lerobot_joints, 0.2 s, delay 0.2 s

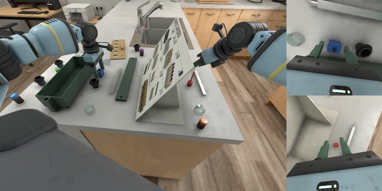R joints 117 8 -89 52 97 -57 -9, 702 24 1035, 36 46 -81, 79 -61 0, 36. L joints 115 59 -94 70 92 -86 -62, 564 487 943, 2 0 -100, -96 -28 -1, 66. Torso joints 433. Base. Head 26 47. Camera 172 35 1343, 61 30 -73, 43 -90 0
{"right_j1.pos": 117.0, "right_j2.pos": 7.8, "right_j3.pos": -89.2, "right_j4.pos": 52.4, "right_j5.pos": 97.2, "right_j6.pos": -57.5, "right_j7.pos": -9.1, "right_grip.pos": 33, "left_j1.pos": 114.6, "left_j2.pos": 58.7, "left_j3.pos": -94.4, "left_j4.pos": 70.4, "left_j5.pos": 91.7, "left_j6.pos": -85.8, "left_j7.pos": -62.3, "left_grip.pos": 60, "t1.pos": 432.8, "forward.pos": 0.0, "left.pos": 0.0, "turn_left.pos": 0.0, "pan.pos": 25.7, "tilt.pos": 47.0}

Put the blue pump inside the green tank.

{"right_j1.pos": 117.0, "right_j2.pos": 7.8, "right_j3.pos": -89.2, "right_j4.pos": 52.4, "right_j5.pos": 97.2, "right_j6.pos": -57.5, "right_j7.pos": -9.1, "right_grip.pos": 33, "left_j1.pos": 114.6, "left_j2.pos": 58.7, "left_j3.pos": -94.4, "left_j4.pos": 70.5, "left_j5.pos": 91.7, "left_j6.pos": -85.7, "left_j7.pos": -62.2, "left_grip.pos": 0, "t1.pos": 432.8, "forward.pos": 0.0, "left.pos": 0.1, "turn_left.pos": 0.0, "pan.pos": 25.6, "tilt.pos": 46.9}
